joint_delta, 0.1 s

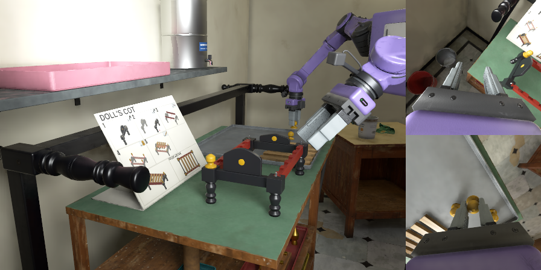R joints 54 118 70 86 106 48 4, 110 -709 832, 0 -1 -100, -90 -44 1, 27. L joints 92 76 79 127 30 62 42, 542 258 1027, 70 -10 -71, -14 -99 0, 50. Torso joints 809. Base. Camera 877 875 1204, -18 -95 -25, -98 19 -1

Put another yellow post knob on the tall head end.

R450556598624423531458473 L499500500499500499501500
